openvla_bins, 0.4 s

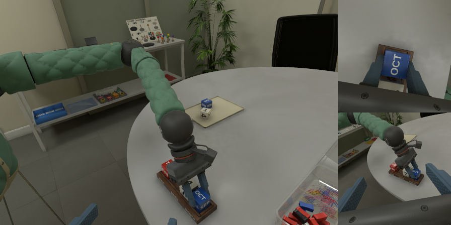R -56 152 276, 24 -25 94, 97 5 -24, 110. L 83 233 551, 31 94 15, -82 34 -46, 39. Base. Camera 535, -7 -86 -51

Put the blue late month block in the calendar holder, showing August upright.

128 128 128 128 128 128 255 128 128 128 128 128 128 126 128 128 128
